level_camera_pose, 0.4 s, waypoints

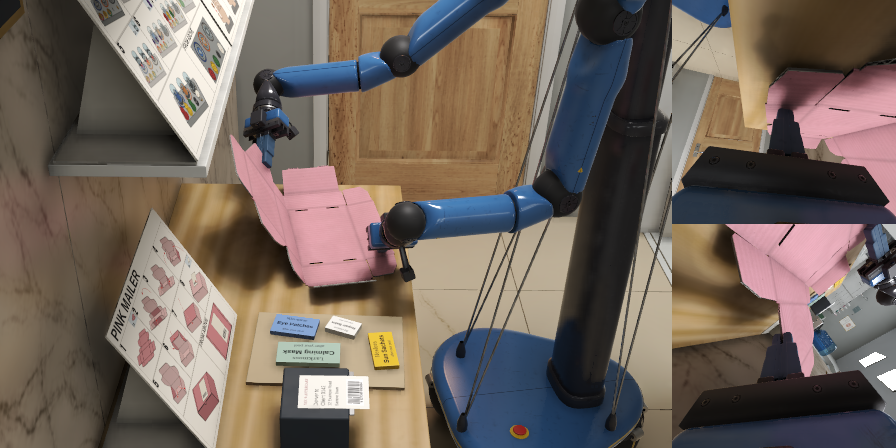R -154 932 1736, 0 45 -89, 88 -43 -22, 2. L 107 1034 1553, -15 70 70, -98 -4 -17, 0. Base. Camera 1061, 0 53 85, 100 -1 0
R462733684500545411588457478002 L527758638485570570402496483000 B500500500

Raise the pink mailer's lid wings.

R462733684499546411588458477000 L527755638485570569402496483000
